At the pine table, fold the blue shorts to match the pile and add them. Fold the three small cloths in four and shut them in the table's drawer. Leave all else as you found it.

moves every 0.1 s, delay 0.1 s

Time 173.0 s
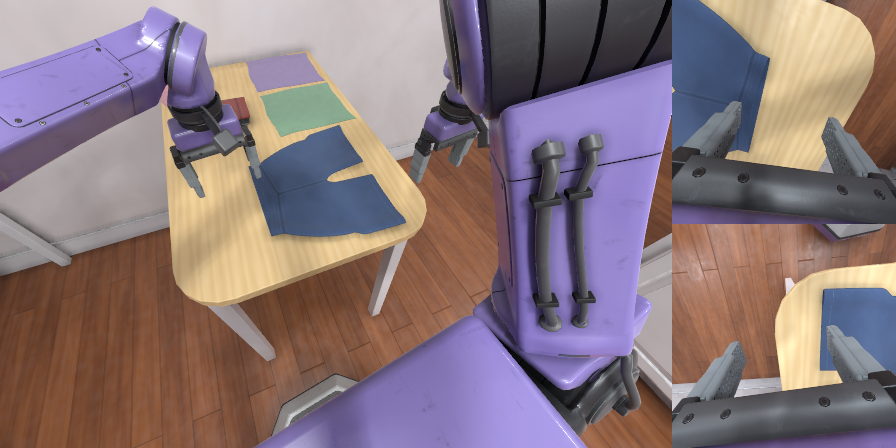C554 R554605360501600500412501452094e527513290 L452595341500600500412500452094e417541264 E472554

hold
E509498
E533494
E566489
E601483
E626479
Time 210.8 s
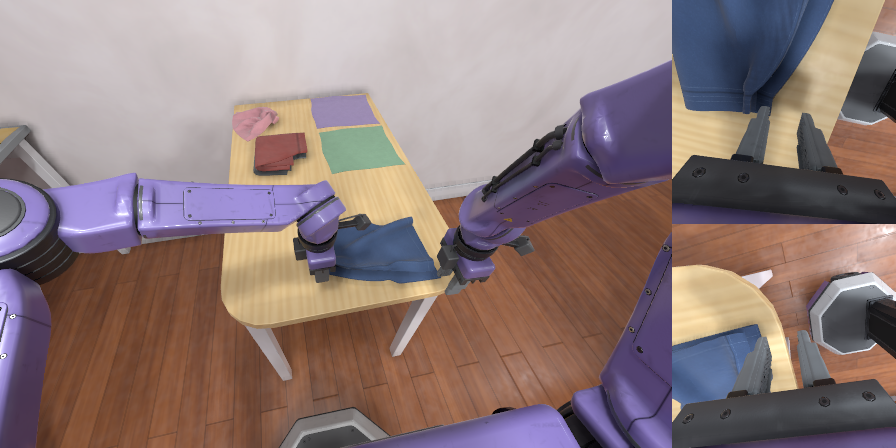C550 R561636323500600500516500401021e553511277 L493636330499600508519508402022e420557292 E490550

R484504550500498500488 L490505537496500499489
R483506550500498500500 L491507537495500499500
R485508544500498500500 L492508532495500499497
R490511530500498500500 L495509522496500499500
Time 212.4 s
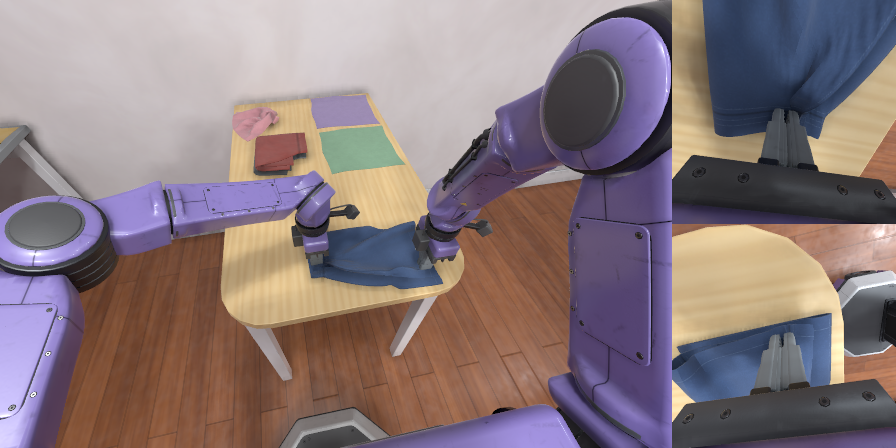C550 R554647339500600500519500402003e550522294 L489646342500600500520500402004e425566295 E490550

R501500496 L501502495
hold
hold
hold
hold
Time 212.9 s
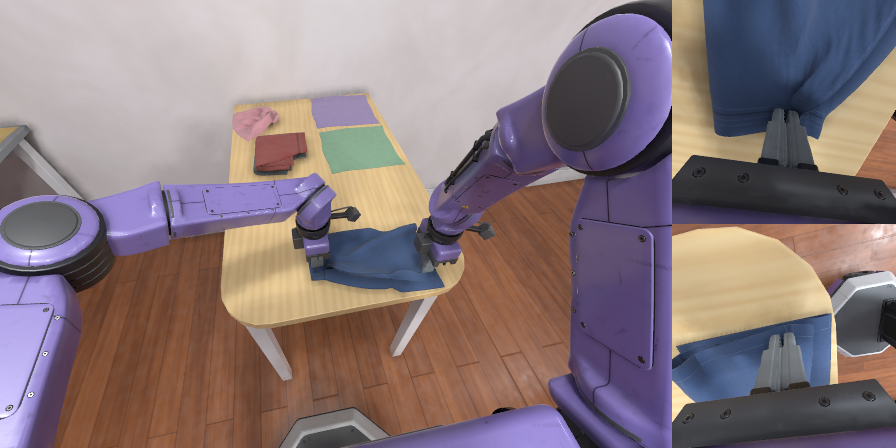C550 R555647337500600500519500402003e549521292 L490646340500600500520500402004e424565295 E490550

R500501500
hold
R500498500 L500499498
R501493499 L500492497
R503490498500500500521 L501485496499500500522
R506488497 L501480496
R506490498 L501481496
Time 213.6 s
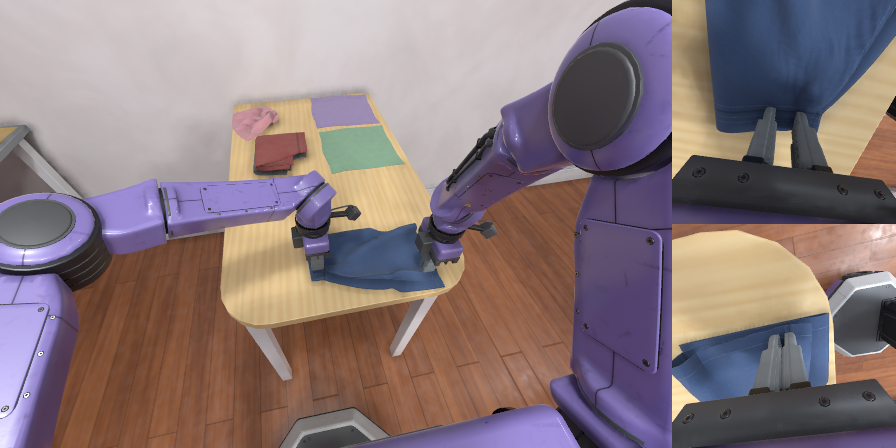C550 R555645337500600499519499402021e550520291 L490644339500600500520500402026e424564294 E490550

R505494499
L500494499500500500500
L500498500
hold
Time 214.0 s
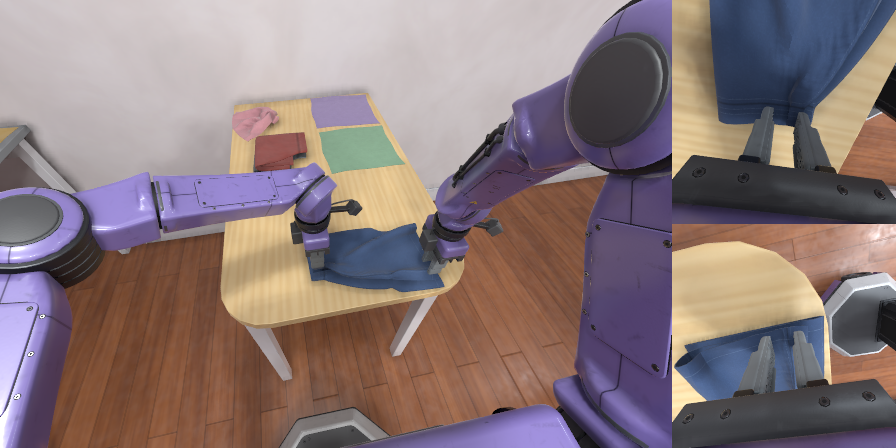C550 R557643336500600500519500402024e551519290 L490640339500600500520500402026e423562294 E490550

hold
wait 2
R490496501500500500503 L492497497
R480491503500500500508 L483493494
R463484505 L469488489
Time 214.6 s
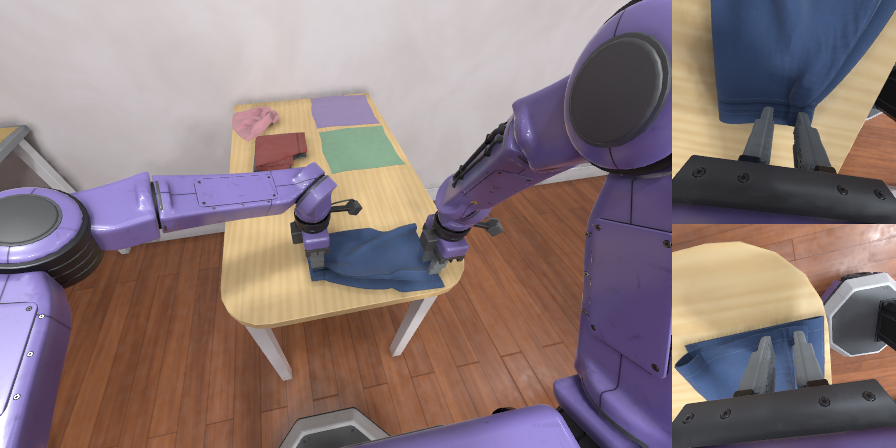C550 R556643336500600499519499402028e550519289 L490640338500600500520500402026e423562293 E490550

R451480507500500500505 L458484484
R442481508 L451482481
R439484508500500500503e476500490 L449482480
R438489509e485503497 L449483479
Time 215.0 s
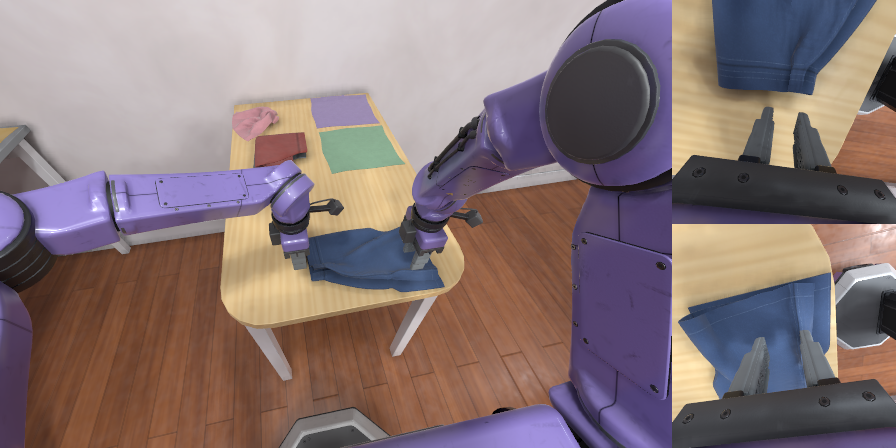C550 R543638338500600500519500402037e543518285 L479635334500600500520500402026e412558289 E490550

R438494509e493505505 L449484479
R438498510e496509511 L449485478
R438500510500500501503e494512514 L449486478
R437502510e493515517 L449487477
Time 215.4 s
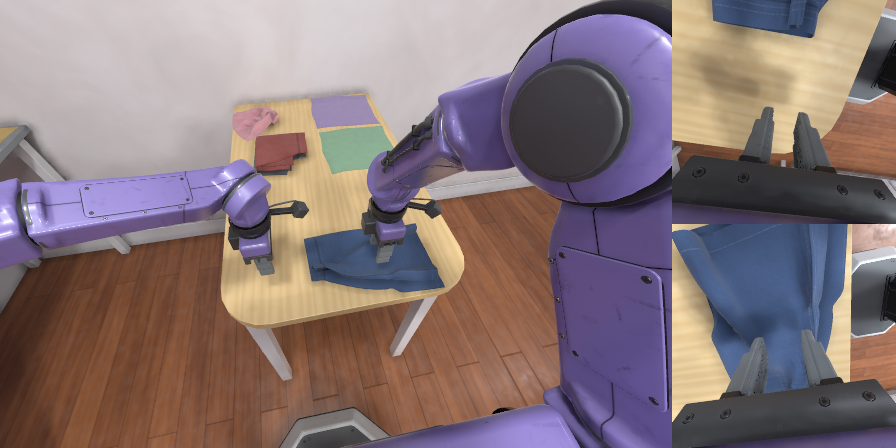C550 R524635341501600499519499402040e539519285 L463630328500600500520500402026e397554279 E490550

R437504510e492519519 L450488476
R437507510e489523522 L450489476
R438509510500500500503e488527523 L451490476
R447510509e489527522 L457491479
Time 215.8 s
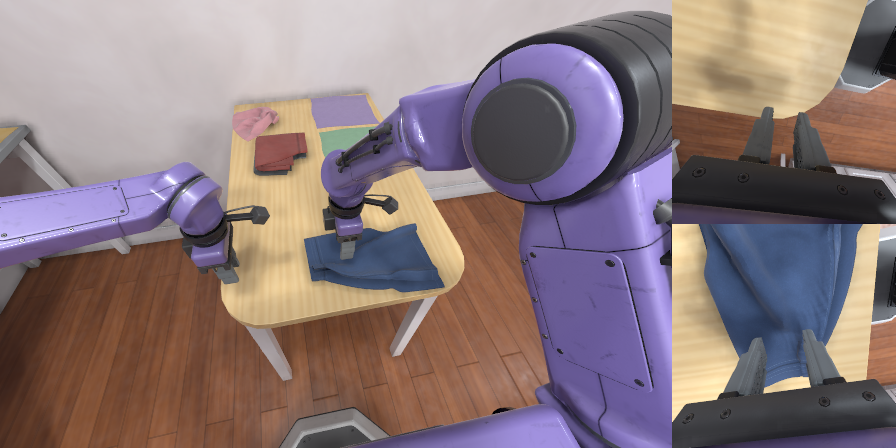C550 R504636344500600499519499402043e536525291 L447626320500600500520500402026e386553266 E490550

R458510507e492524518 L466494483
R474507505e495516512 L479496489
R487504503e498508506
hold
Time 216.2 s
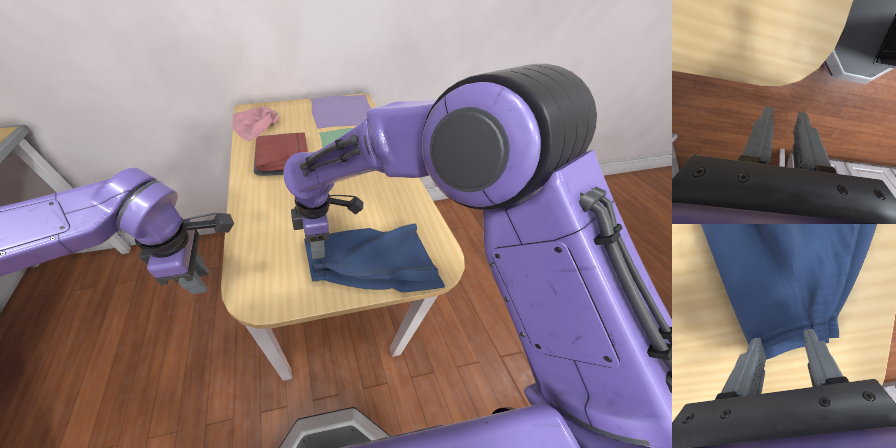C550 R489639346501600499520499402046e533533297 L435624314500600500520500402026e378554254 E490550

hold
L500500500500500500500
hold
R501501500
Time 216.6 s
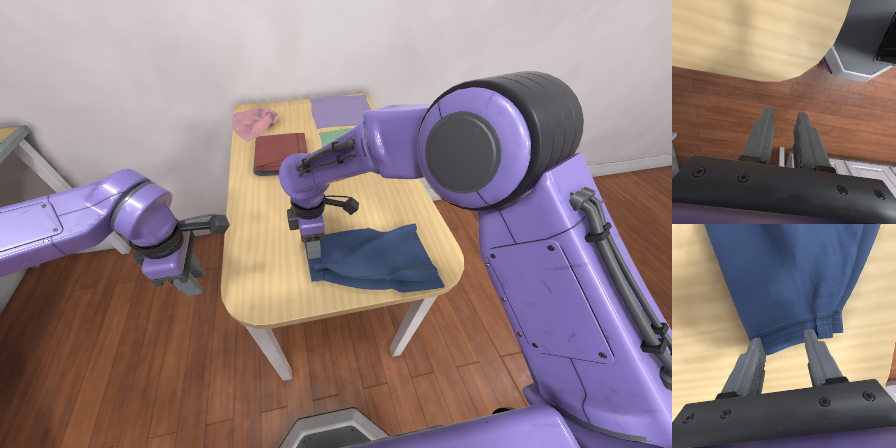C550 R487640347500600499519499402046e532534298 L434624314500600500520500402026e378554253 E490550

R501504500
R502508500
R502512500e501506505
R502514500e503508507
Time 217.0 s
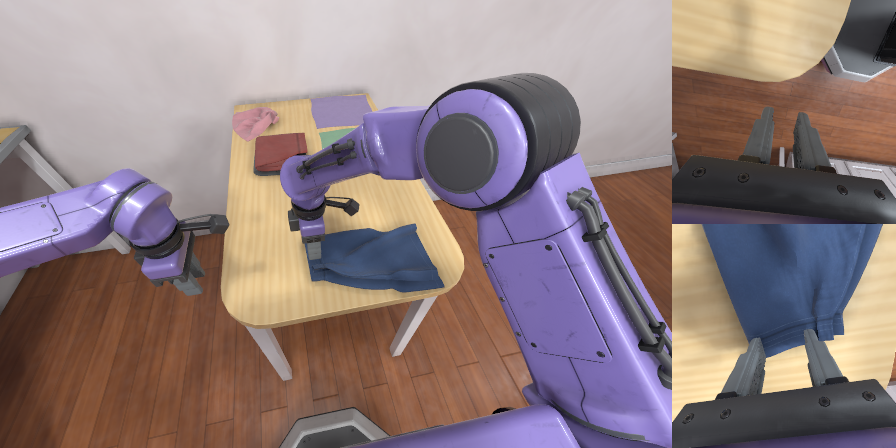C550 R487641347500600499519499402046e532534298 L434624314500600500520500402026e378554253 E490550

R502515500e504509509
R501515500e503509508
R501513500
R500509500
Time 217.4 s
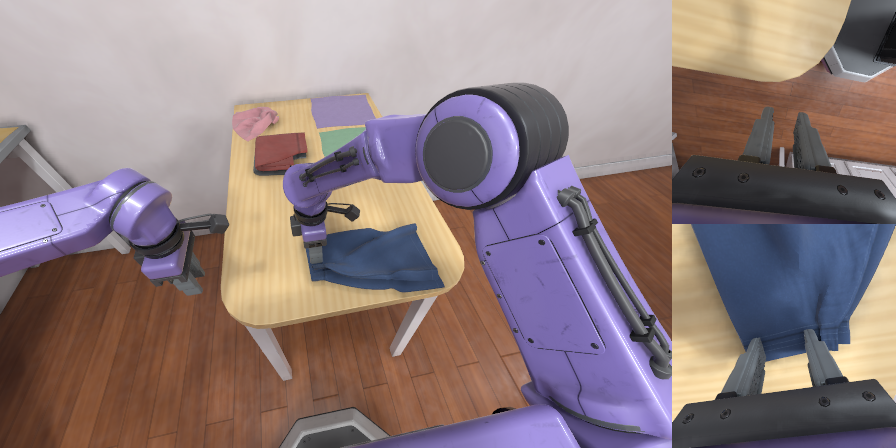C550 R488646347500600499520499402046e533537301 L434624314500600500520500402026e378554253 E490550

hold
hold
R501502500
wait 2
R501502500500500500492
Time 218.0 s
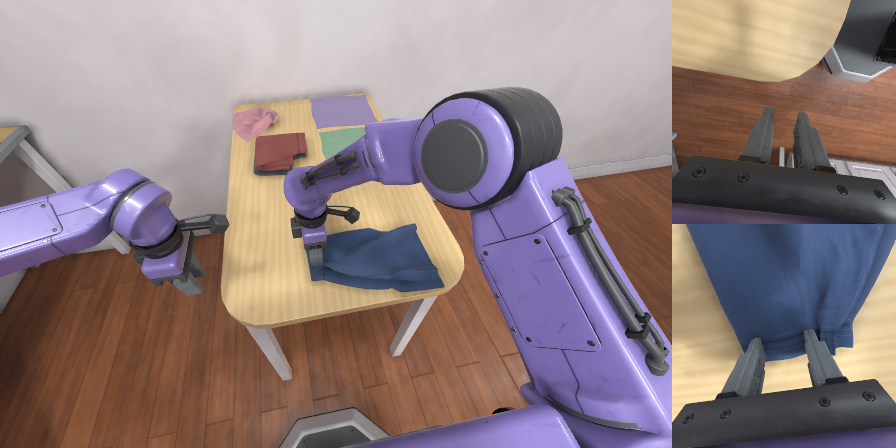C550 R488647347500600500519500402046e533538302 L434624314500600500520500402026e378554253 E490550

hold
hold
R500502500
R500502500500500500493
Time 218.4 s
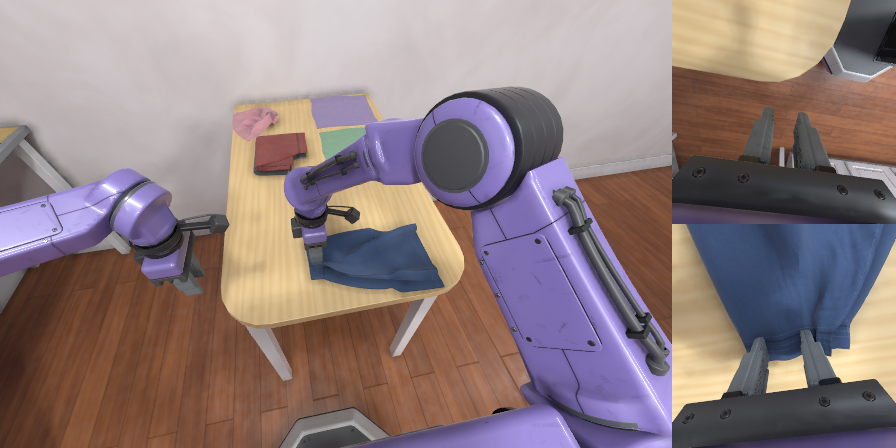C550 R488647347500600500519500402039e533538302 L434624314500600500520500402026e378554253 E490550

hold
hold
hold
R500502500500500500493
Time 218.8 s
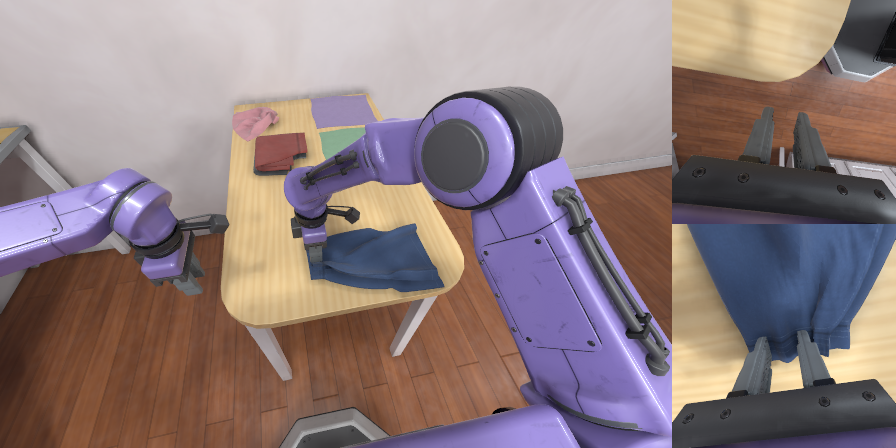C550 R488647347500600500519500402032e533538302 L434624314500600500520500402026e378554253 E490550

hold
hold
hold
R500502500500500500493
hold
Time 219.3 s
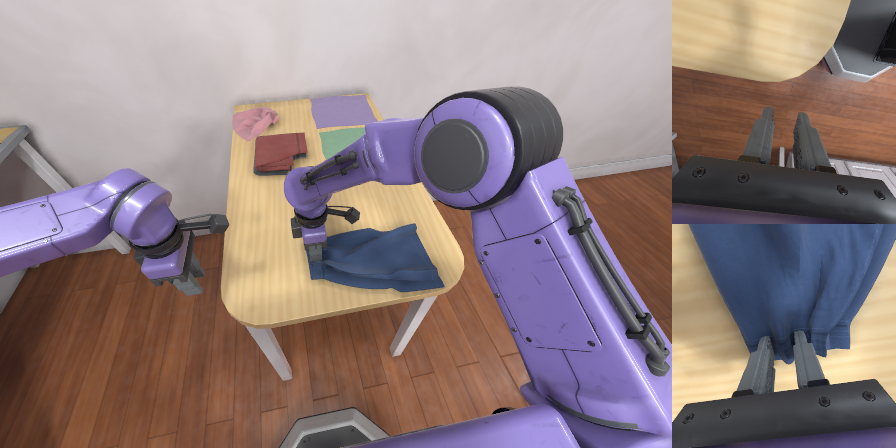C550 R488647347500600500519500402026e533538302 L434624314500600500520500402026e378554253 E490550

hold
hold
R500502500500500500493
hold
